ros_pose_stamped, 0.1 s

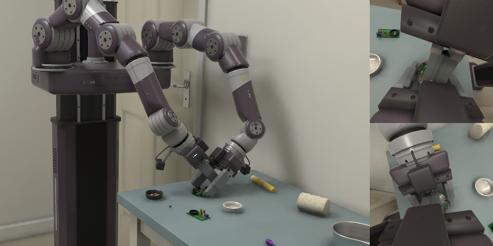R 510 123 48, 16 66 -74, 97 -24 0, 4. L 508 95 18, -5 -71 -70, -100 7 0, 69. Camera 1624 -691 493, -82 53 -21, 53 85 4
right_pose: {position: {x: 0.5096, y: 0.1229, z: 0.0479}, orientation: {x: -0.734, y: -0.575, z: -0.284, w: 0.224}}
right_gripper: {position: 0.0037}
left_pose: {position: {x: 0.5076, y: 0.0950, z: 0.0184}, orientation: {x: 0.628, y: -0.674, z: 0.265, w: 0.284}}
left_gripper: {position: 0.0690}

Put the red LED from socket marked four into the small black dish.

right_pose: {position: {x: 0.5050, y: 0.0979, z: 0.0498}, orientation: {x: -0.734, y: -0.575, z: -0.283, w: 0.226}}
right_gripper: {position: 0.0000}
left_pose: {position: {x: 0.5073, y: 0.0946, z: 0.0173}, orientation: {x: 0.629, y: -0.674, z: 0.264, w: 0.284}}
left_gripper: {position: 0.0656}
